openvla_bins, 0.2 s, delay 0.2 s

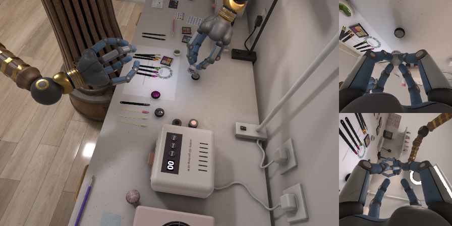R -138 -201 741, 79 -48 38, 35 -15 -92, 54, tips 0 -37 179, 37 0 179, 0 37 179, -37 0 179. L 107 -196 836, -45 72 53, 85 18 49, 26, tips 0 24 177, 24 0 177, -1 -22 177, -25 1 177. Camera 1442, 7 -54 -84

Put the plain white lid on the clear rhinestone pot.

128 128 128 128 128 128 70 128 128 128 128 128 128 128 128 128 128 128 128 112 121 123 117 102 136 14 128 128 128 128 128 128 128 128 128 128 128 128
